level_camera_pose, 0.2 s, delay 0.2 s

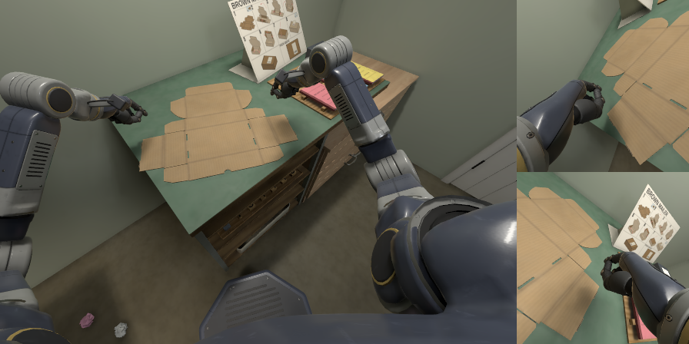R 83 389 557, -5 99 9, -44 -10 89, 0, tips 28 80 92, 21 110 122, 5 37 68, -10 34 64, -20 35 58. L -361 389 435, 0 99 10, -1 10 -99, 0, tips 28 -81 92, 21 -110 122, 6 -37 69, -9 -34 63, -20 -35 59. Base. Head -14 54. Camera 1299, 0 81 58, 100 0 0
R521597389495599509456490589000t500500500i500500500m500500500r500500500l500500500 L410597359500599510499510401000t500500500i500500500m500500500r500500500l500500500 B500500500 E500500

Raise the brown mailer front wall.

R521612390 L410612360m500501500r500501500l501500500 E501500
